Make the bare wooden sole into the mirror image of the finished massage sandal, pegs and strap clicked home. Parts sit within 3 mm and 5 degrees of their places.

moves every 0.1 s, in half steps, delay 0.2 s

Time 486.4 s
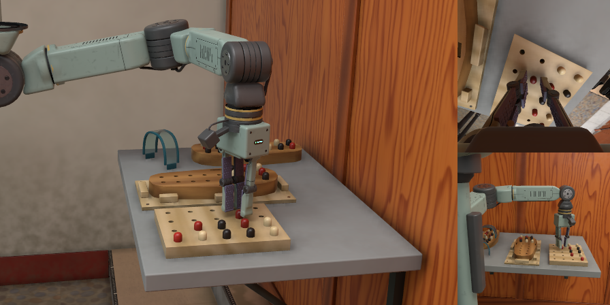C517 R513607523500600500559500419024e476550605

R500502500
R500500500500500500476
R500500500
hold
hold
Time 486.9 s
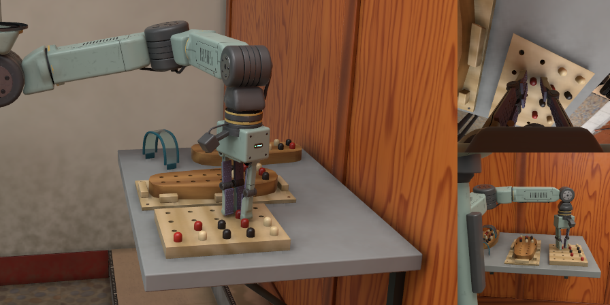C517 R513608523500600500559500419021e476550605

hold
hold
hold
hold
R500498500
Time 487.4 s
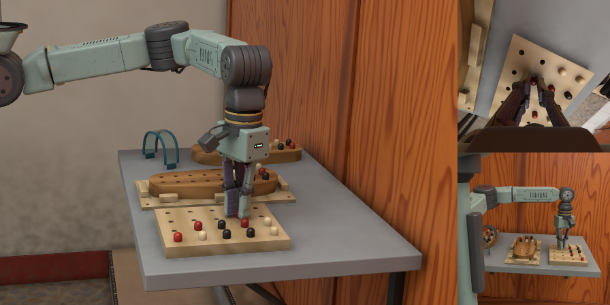C517 R513608523500600500559500419012e476550605

R500488500
R501476502
R498456509
R495446522
R490452550
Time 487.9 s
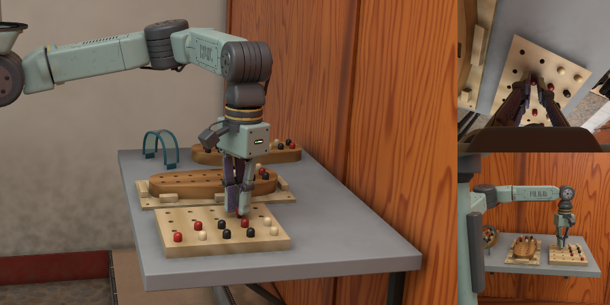C517 R513604523500600500559500419011e476547605

R485466578
R481482596
R480494598
R481502596
R483504593
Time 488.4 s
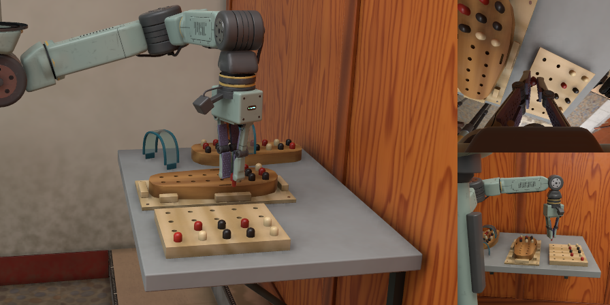C517 R510595541500600500559499419011e470543625

R484512581
R488518565
R493518537
R497514513500500500500
R499510502
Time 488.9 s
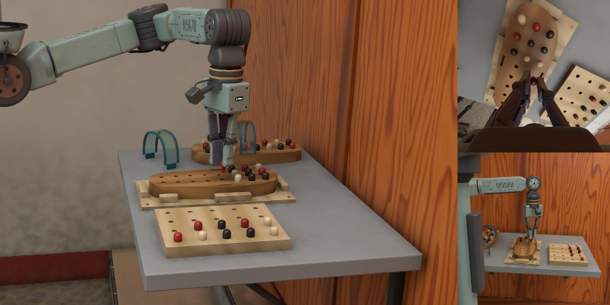C517 R506597562500600500559500419011e462545641

hold
hold
hold
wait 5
R502508499
R502514499
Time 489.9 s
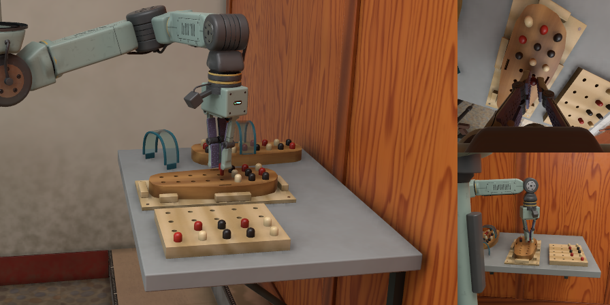C517 R505599563500600500559500419011e462546642

R502516499
R500514500
R498518499
R500524500
R500526500
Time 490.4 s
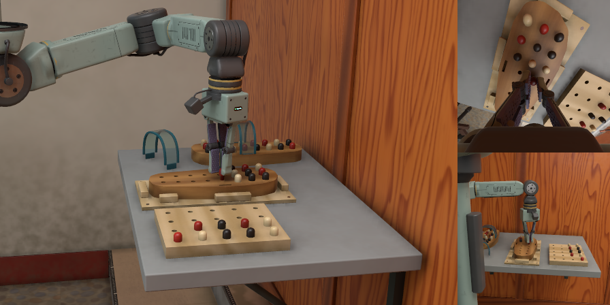C517 R506603563500600500559500419011e462547642

R500528500
R500522500
R500520500
R500512500
R500502500
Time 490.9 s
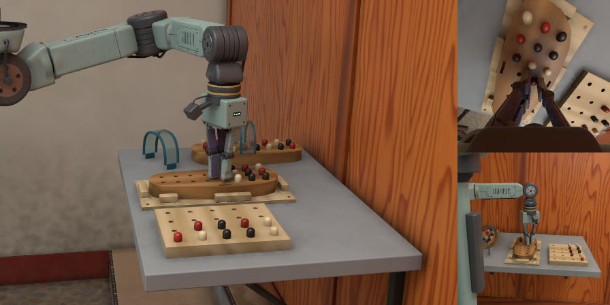C517 R506604563501600500559499419011e463548642

R500498500
R500496500
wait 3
R500500500
R500502500500500500510
R500502500500500500508
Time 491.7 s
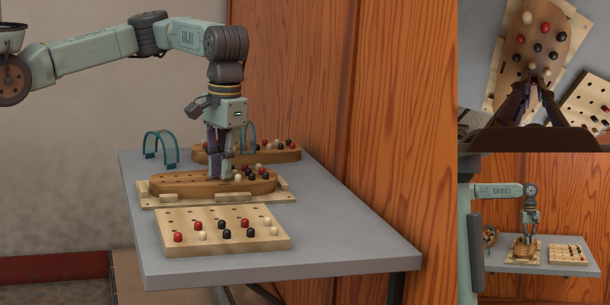C517 R506604563500600500559500419011e462548642

hold
hold
R500500500
R500488500
R503474495500498500500
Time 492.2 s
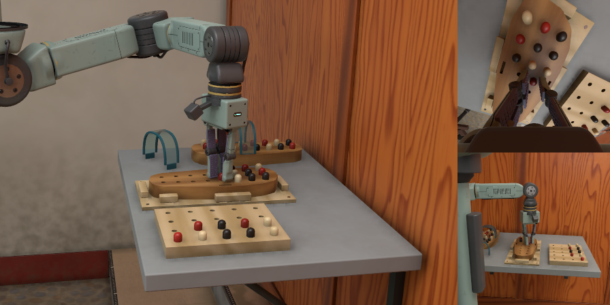C517 R506604563500600500559500419019e462548642

R511468472500488500500
R521472447500476500505
R529484428500470500500
R532494424500470500500
R533498419500470500500
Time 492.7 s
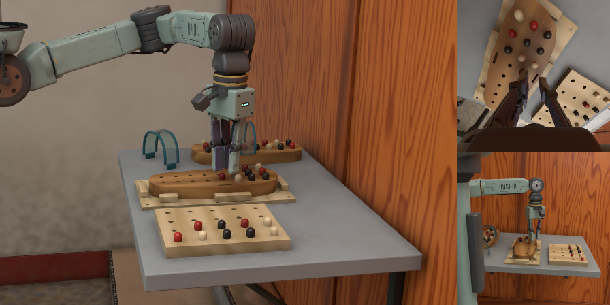C517 R510598553500600500570500429024e467544632

R533500419500470500500
R533500419499472498500
R533502421499472498500
R533502419499470498500
R533506419499468498500
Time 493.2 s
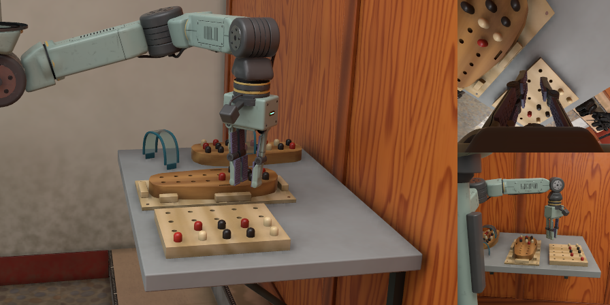C517 R519598532499600500587500450024e474544610

R528514433499470498500
R523524446499472498500
R514524467499480498500
R505516488499490498500
R502508499
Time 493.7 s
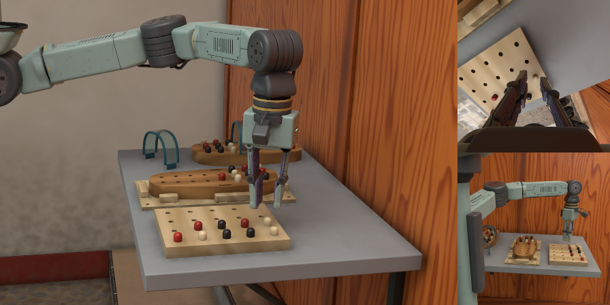C517 R525602515500600500597500474024e476547591

R501502502498498501500
hold
R500500500500500500500
hold
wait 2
R500512500
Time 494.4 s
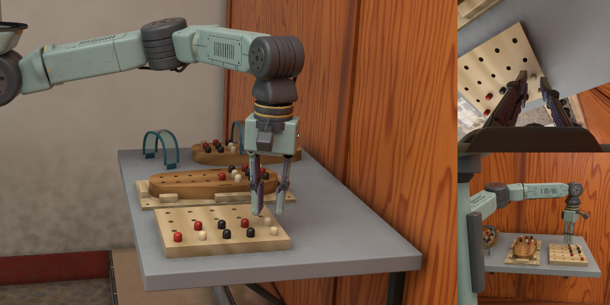C517 R525603515500600500597500476024e476547591

R499524498
R500524500
R500516500
R500510500
hold
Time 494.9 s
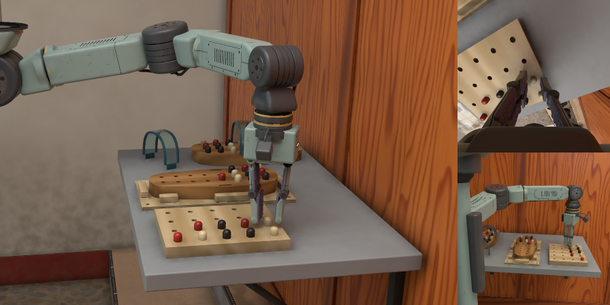C517 R525607515500600500597500476024e477549591

R500502500
R500500500500500500476
hold
hold
hold
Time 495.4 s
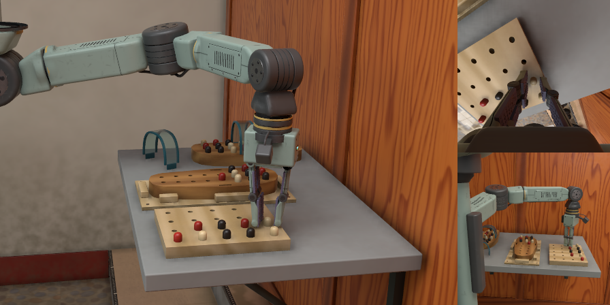C517 R525608515500600500597500476016e477550591

hold
hold
hold
hold
R500498500
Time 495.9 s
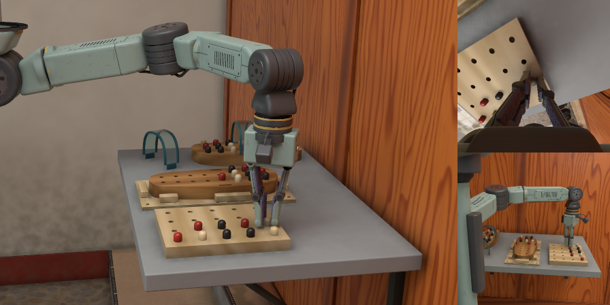C517 R525608515500600500597500476011e477550591

R500488500
R501474502
R498456509
R493446520500502500500
R481452546
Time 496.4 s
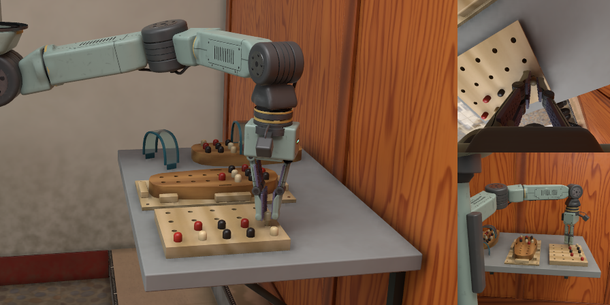C517 R525603516500600500597500476011e476547592

R473466571500502500500
R468482585500502500500
R466494585501504502500
R467500587
R467502589501502502500
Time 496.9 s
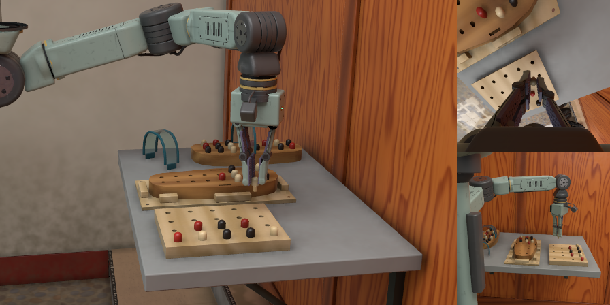C517 R518594533501600499596499474011e473541612

R467502589501502502500
R465502590
R467502587501502502500
R466504585501504502500
R470512576
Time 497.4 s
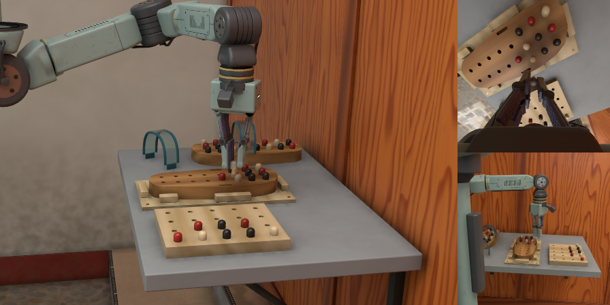C517 R509595557501600499596499472011e464540636

R478518559501502502500
R488518534
R495514514
R499508502
R500506500
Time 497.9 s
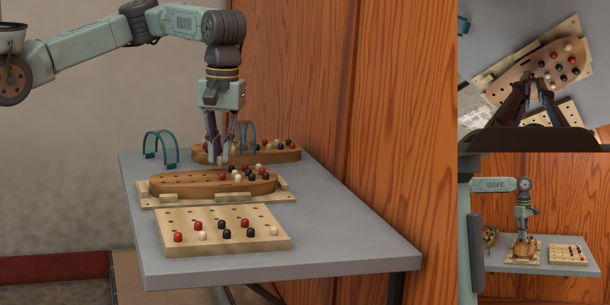C517 R504598570500600499595500470011e457542647

R500502500
hold
hold
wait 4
R500506500
R500514500
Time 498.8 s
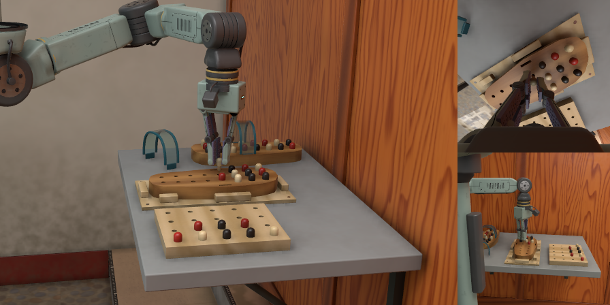C517 R504599570500600500595500470011e457542647

R500516500
R500514500
R500516500
R500522500
R500528500
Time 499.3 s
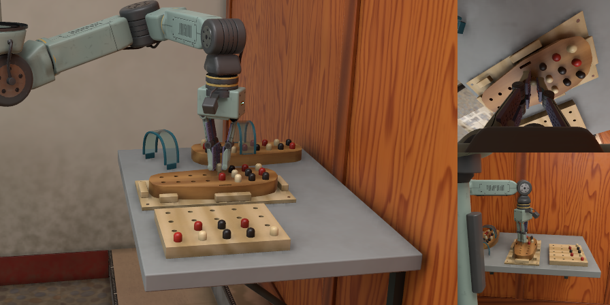C517 R504602570500600499595500470011e457544648

R500528500
R500526500
hold
R500510500
R500500500
R500496500
